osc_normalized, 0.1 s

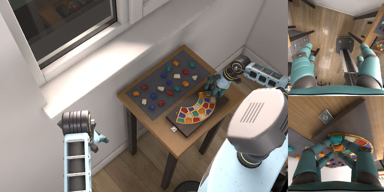R 304 -422 45, 31 27 -91, -66 75 0, 24, tips 18 -20 131, 19 21 131, -19 13 129, -19 -13 129. L 457 219 390, 0 0 -100, 0 -100 0, 112, tips 19 66 131, 19 -66 131, -19 -66 131, -19 66 131. Base. Camera 131 406 1366, 27 -41 -87, -81 -58 2

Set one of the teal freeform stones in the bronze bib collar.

[0.001, 0.002, 0.012, 0.000, 0.000, 0.000, 0.47, 0.000, 0.000, 0.000, 0.000, 0.000, 0.000, 0.000, 0.000, 0.000, 0.000, 0.000, 0.000, 0.000, 0.000, 0.000, 0.000, 0.000, 0.000, -1.00, 0.000, 0.000, 0.000, 0.000, 0.000, 0.000, 0.000, 0.000, 0.000, 0.000, 0.000, 0.000, 0.000, 0.000, 0.000]
